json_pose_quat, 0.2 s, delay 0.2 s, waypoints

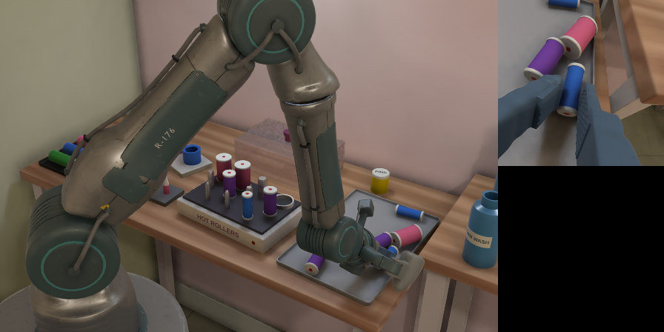R 517 -266 34, 76 -10 -64, -14 -99 0, 20. Base. Camera -367 -624 780, 68 53 -51, 60 -80 -2
{"arm": {"position": [0.517, -0.266, 0.034], "rotation": [0.028, 0.904, -0.063, 0.421], "gripper": 0.020}, "base": [0.000, 0.000, 0.000]}

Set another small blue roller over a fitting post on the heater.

{"arm": {"position": [0.512, -0.234, 0.096], "rotation": [-0.022, 0.895, -0.008, 0.445], "gripper": 0.000}, "base": [0.000, -0.001, 0.000]}
